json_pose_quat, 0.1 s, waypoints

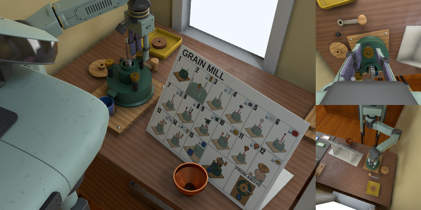R 741 52 146, -1 0 -100, -37 -93 0, 38. Base. Camera -173 -460 1004, 61 30 -73, 44 -90 -1
{"arm": {"position": [0.741, 0.052, 0.146], "rotation": [0.002, 0.982, -0.190, -0.003], "gripper": 0.038}, "base": [0.000, 0.000, 0.000]}

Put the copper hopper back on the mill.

{"arm": {"position": [0.740, 0.052, 0.160], "rotation": [0.001, 0.983, -0.185, -0.001]}}
